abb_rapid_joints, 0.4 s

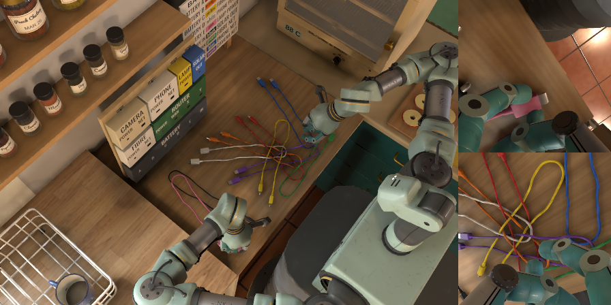R joints 92 74 -98 144 -136 81 25, 384 -266 114, 38 19 -90, -81 -40 -43, 21, tips 0 28 101, 12 7 147, -12 7 147. L joints 80 35 -99 127 -125 100 -123, 319 128 15, -21 2 -98, -98 8 21, 22, tips 0 -28 102, 15 -4 146, -13 -6 145. Torso joints 385. Base. Camera 148 435 1333, 27 -36 -89, -77 -64 2
T_ROB_R: MoveAbsJ [92.4,74.2,-98.0,144.3,-136.1,81.1,25.2], vmax, fine, tool0;
T_ROB_R: g_MoveTo 21.0;
T_ROB_R: Set_thumb [0.0,28.2,101.5];
T_ROB_R: Set_index [11.7,6.8,146.7];
T_ROB_R: Set_middle [-12.1,6.6,146.9];
T_ROB_L: MoveAbsJ [80.2,34.7,-99.4,126.6,-124.7,100.5,-123.5], vmax, fine, tool0;
T_ROB_L: g_MoveTo 22.4;
T_ROB_L: Set_thumb [0.0,-28.3,101.7];
T_ROB_L: Set_index [14.6,-3.6,146.1];
T_ROB_L: Set_middle [-12.7,-6.5,145.3];
Set_torso [384.7];
Set_base [0.0,0.0,0.0];

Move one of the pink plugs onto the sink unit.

T_ROB_R: g_MoveTo 20.3;
T_ROB_R: Set_thumb [0.0,28.2,101.9];
T_ROB_R: Set_index [12.1,6.4,147.0];
T_ROB_R: Set_middle [-12.1,6.5,147.0];
T_ROB_L: MoveAbsJ [80.8,34.8,-99.1,127.0,-124.1,100.9,-123.5], vmax, fine, tool0;
T_ROB_L: g_MoveTo 7.4;
T_ROB_L: Set_thumb [0.0,-28.2,101.8];
T_ROB_L: Set_index [-2.4,-3.5,139.1];
T_ROB_L: Set_middle [5.3,-3.2,135.5];
Set_base [0.2,-0.2,0.0];
